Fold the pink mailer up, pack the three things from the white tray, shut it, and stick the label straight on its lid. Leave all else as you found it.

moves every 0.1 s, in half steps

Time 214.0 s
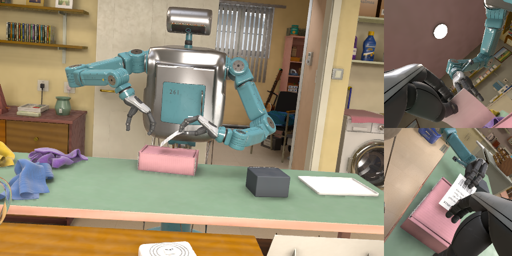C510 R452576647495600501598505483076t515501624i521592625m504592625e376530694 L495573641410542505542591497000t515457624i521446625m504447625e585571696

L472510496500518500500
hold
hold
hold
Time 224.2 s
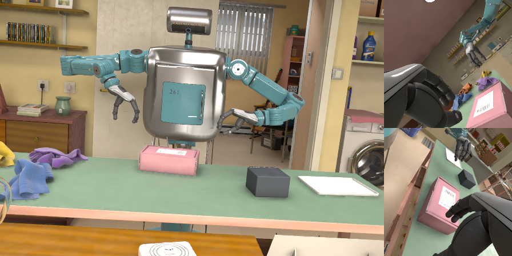C510 R435567661500600499593500464077t515501624i522593625m504593626e362521719 L536569646431571484569571517021t515471624i521436625m504436626e620546717

hold
hold
hold
hold
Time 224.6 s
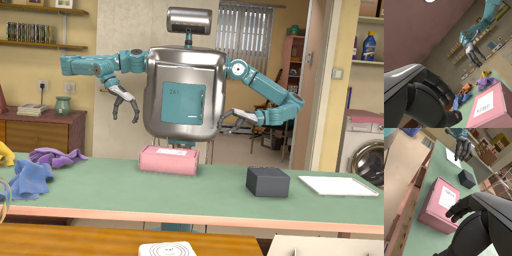C510 R435567661500600500593500464077t515501624i522593625m504593626e362521718 L536569646431571484569571517021t515471624i521436625m504436626e620546717

hold
hold
hold
hold
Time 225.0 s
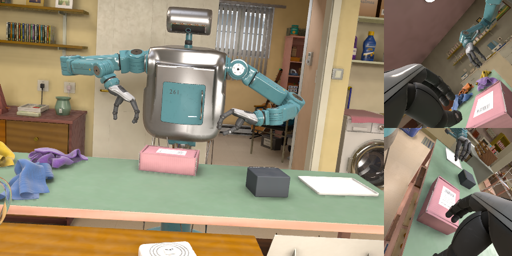C510 R435567661500600500593500464077t515501624i522593625m504593626e362521718 L536569646431571484569571517021t515471624i521436625m504436626e620546717

done
